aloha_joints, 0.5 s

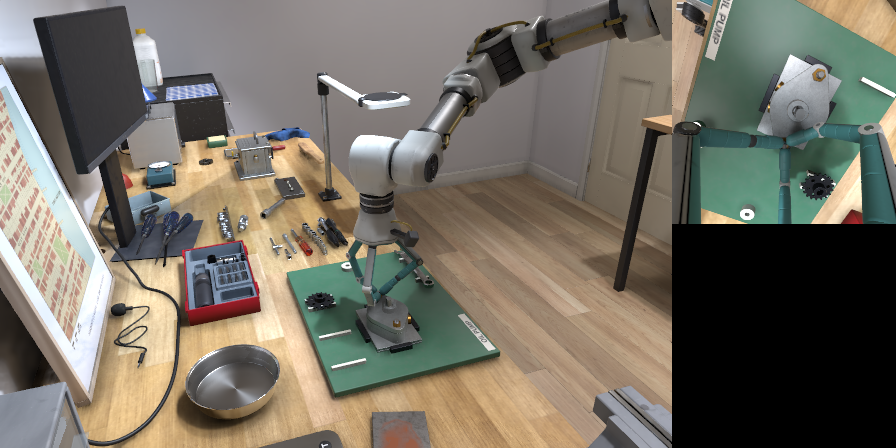R joints 53 60 -79 98 68 -72 47, 523 -386 37, 0 0 -100, 99 -13 0, 7, tips 0 -8 166, 10 5 167, -9 6 167. Torso joints 488. Base. Camera 834 381 605, -26 -86 -43, -95 32 -5
[0.929, 1.047, -1.373, 1.706, 1.194, -1.256, 0.822, 0.04, 0.000, -0.008, 0.166, 0.010, 0.005, 0.167, -0.009, 0.006, 0.167, 0.488, 0.000, 0.000, 0.000]

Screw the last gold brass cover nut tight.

[0.902, 1.039, -1.339, 1.699, 1.185, -1.267, 1.107, 0.00, 0.000, 0.000, 0.161, -0.004, 0.000, 0.160, 0.002, -0.003, 0.160, 0.488, 0.000, 0.000, 0.000]
